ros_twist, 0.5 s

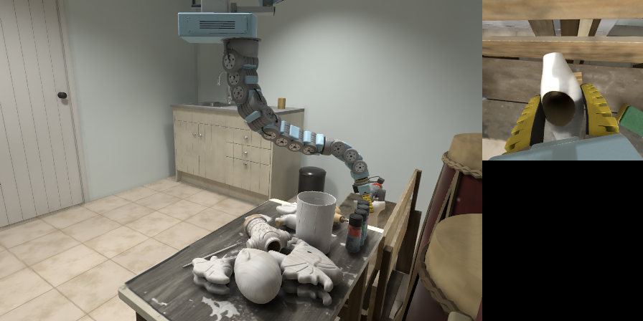R 749 -21 568, 34 -8 -94, -22 -97 0, 62. Base. Camera 187 -1357 1150, -5 96 -26, 100 5 2

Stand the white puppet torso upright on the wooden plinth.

twist: {linear: {x: 0.001, y: -0.001, z: -0.022}, angular: {x: 0.00, y: 0.00, z: 0.00}}
gripper: {position: 0.054}
cmd_vel: {linear: {x: 0.000, y: 0.000}, angular: {z: 0.000}}
